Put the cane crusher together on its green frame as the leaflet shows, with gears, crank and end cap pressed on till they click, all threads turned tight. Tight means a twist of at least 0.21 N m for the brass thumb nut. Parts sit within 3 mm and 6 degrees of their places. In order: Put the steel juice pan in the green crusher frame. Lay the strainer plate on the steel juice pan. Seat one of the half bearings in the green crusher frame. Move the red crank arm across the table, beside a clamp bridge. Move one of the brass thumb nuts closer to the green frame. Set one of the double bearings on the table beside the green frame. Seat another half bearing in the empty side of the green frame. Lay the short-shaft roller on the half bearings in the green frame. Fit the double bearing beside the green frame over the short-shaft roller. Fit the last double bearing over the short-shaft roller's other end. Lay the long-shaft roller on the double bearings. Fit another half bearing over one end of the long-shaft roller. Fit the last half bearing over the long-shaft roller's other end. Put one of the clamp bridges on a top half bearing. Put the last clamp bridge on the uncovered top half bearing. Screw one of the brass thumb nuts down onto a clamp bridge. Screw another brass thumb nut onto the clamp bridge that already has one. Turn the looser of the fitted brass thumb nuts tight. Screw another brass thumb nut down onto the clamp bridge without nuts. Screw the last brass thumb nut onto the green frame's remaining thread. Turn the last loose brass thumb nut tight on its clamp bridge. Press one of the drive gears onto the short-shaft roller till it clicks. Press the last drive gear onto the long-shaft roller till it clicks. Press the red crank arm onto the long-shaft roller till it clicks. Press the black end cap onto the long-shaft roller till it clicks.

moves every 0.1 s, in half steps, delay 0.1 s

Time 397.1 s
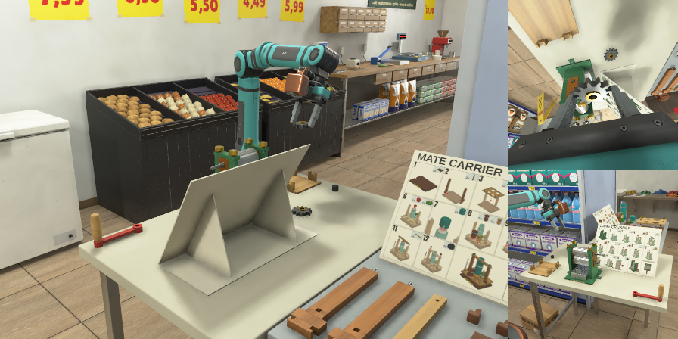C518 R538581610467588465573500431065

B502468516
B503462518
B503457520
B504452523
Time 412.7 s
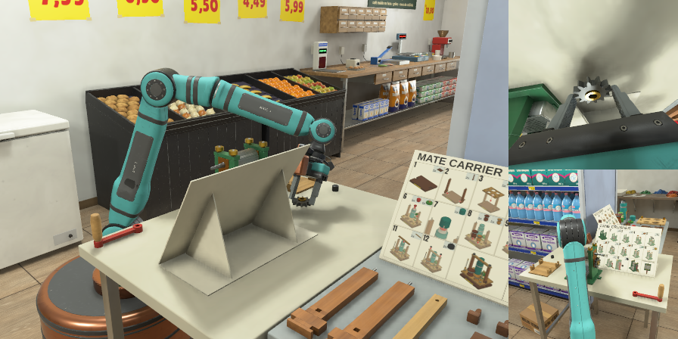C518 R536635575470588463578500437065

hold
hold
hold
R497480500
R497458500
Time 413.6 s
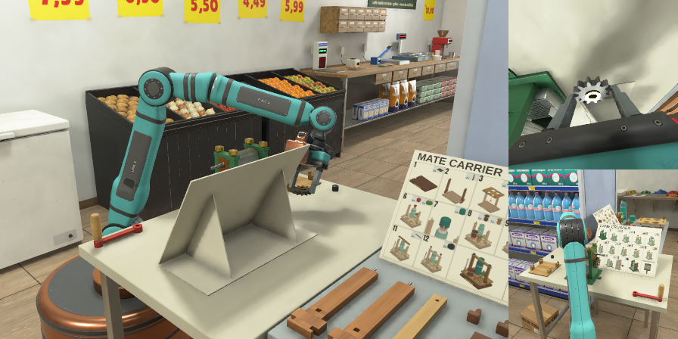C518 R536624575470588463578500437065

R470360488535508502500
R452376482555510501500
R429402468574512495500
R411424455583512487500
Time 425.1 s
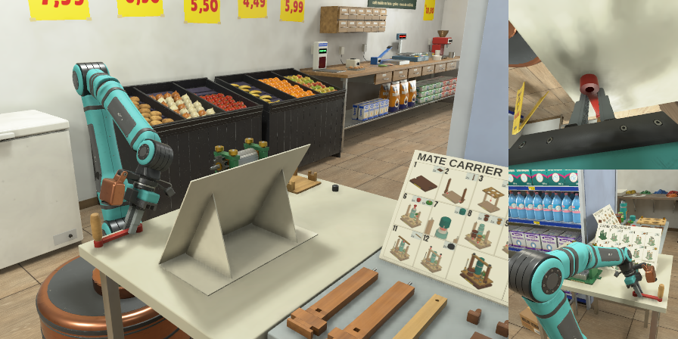C518 R407643538468589466573500432018

R499436501
R499446501
R500464500
hold
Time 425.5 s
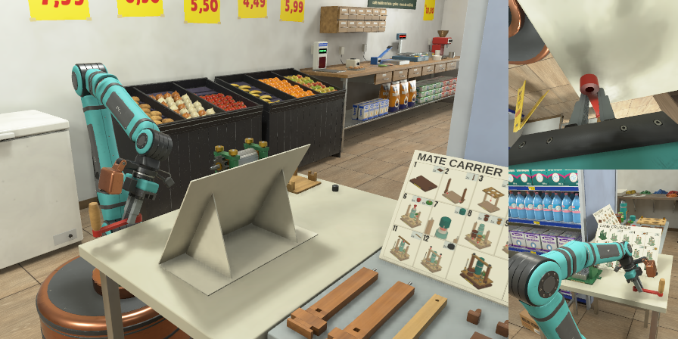C518 R407635538468589466573500432018

hold
hold
hold
R505486506506504497500
R517474512516506493500
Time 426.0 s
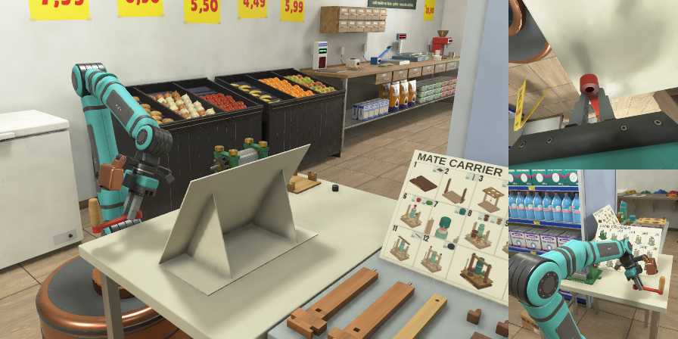C518 R407633538468589466573500432018

R536452521536510483500
R556432529551512473500
R575416536564512462500
R590410540570510454500
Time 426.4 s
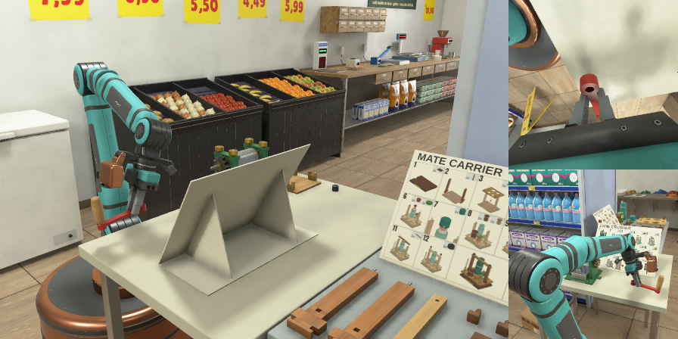C518 R412628540474595481570505429018

R603414543572508447500
R613424546572508444500
R623440547569506439500
R628454548565504435500
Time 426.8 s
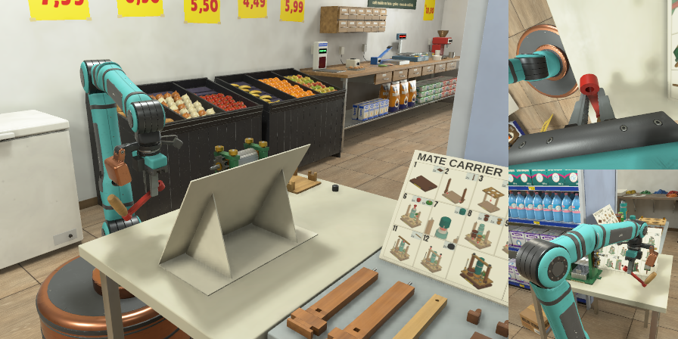C518 R426616547499598519568514428018

R631468549561504431500
R630478548556504426500
R621490550552504427500
R606500551544506428500
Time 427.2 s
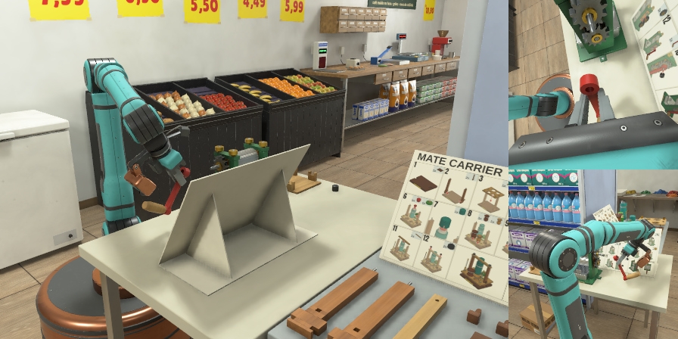C518 R447611554532581549572513432018

R578510545535506440500
R549514536525506456500
R525510524514504474500
hold
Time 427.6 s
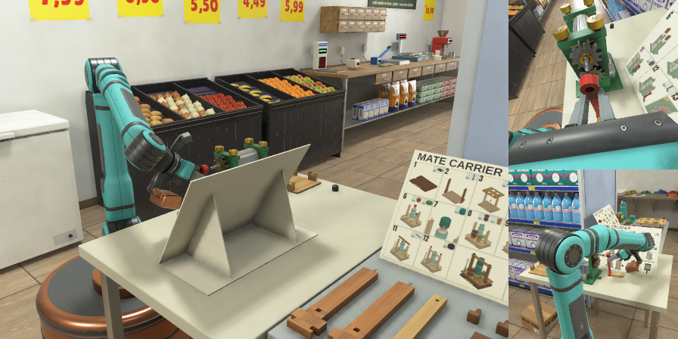C518 R461612561557553563573502432018

hold
hold
hold
hold
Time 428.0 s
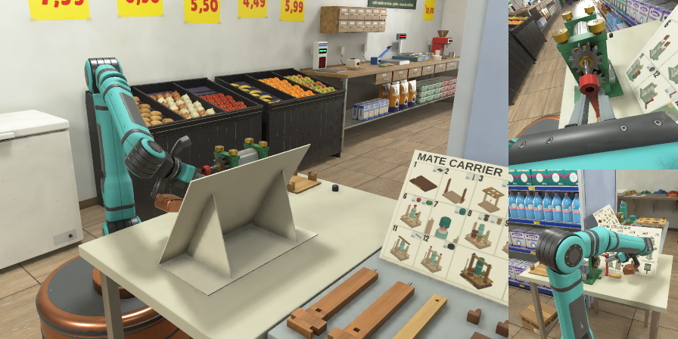C518 R462613563560548564572500431018

hold
R498498504501500499500
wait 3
R504496507
R510496513497500500500
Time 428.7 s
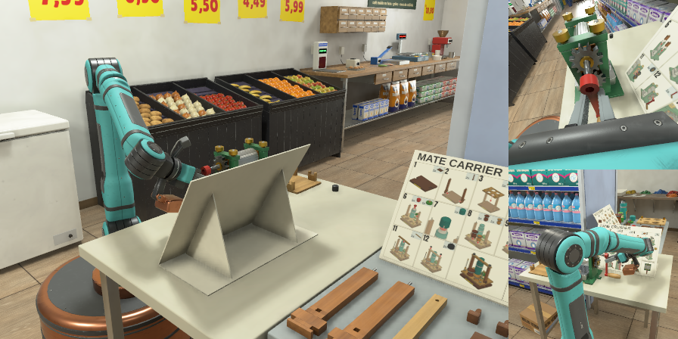C518 R462613563561547564572500431018

R514496520
R518498524
R521498527499500501500
R525496529
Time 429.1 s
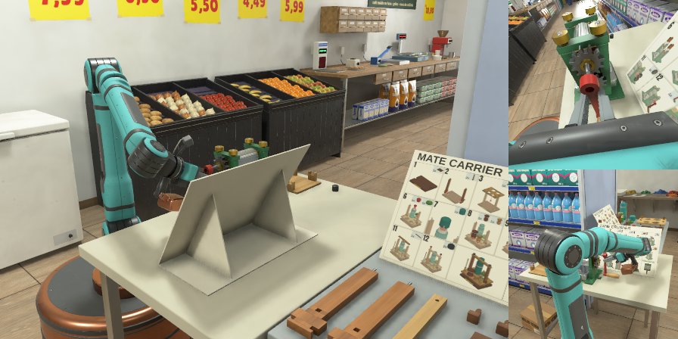C518 R464613565561548564572500431018

R523496527
R522496526
R519498523
R515498519
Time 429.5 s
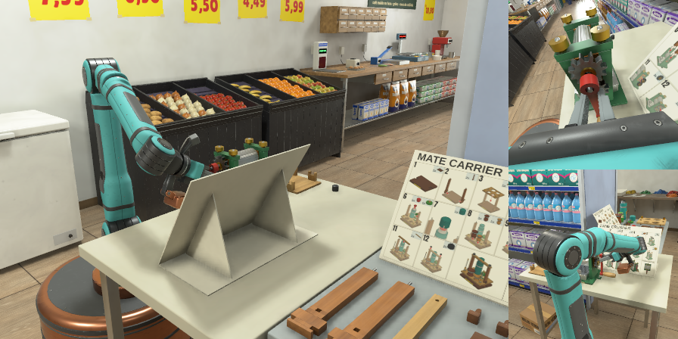C518 R468613569560548564572500431018

R512498516
R510498513
hold
hold
